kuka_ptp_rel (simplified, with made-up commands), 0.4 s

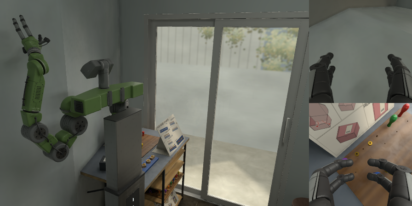R joints 69 -21 76 29 38 -66 69, 327 -652 96, 43 -33 -84, -61 -79 0, 29, tips 18 -22 131, 18 23 131, -18 22 131, -18 -22 130. L joints 85 47 86 63 -100 51 -135, 262 285 1102, 66 -31 68, 26 -76 -60, 126, tips 18 74 147, 18 -74 147, -18 -74 147, -18 74 147. Torso joints 815. Base. Camera -952 1047 1099, 50 -82 -28, -85 -52 2

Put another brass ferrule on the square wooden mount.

R: PTP_REL {A1 -11.17, A2 9.93, A3 -6.65, A4 -7.06, A5 -29.34, A6 10.57, A7 45.42}
R: GRIP(29.9)
L: PTP_REL {A1 -0.14, A2 0.02, A3 0.07, A4 -0.04, A5 -0.18, A6 0.06, A7 0.03}
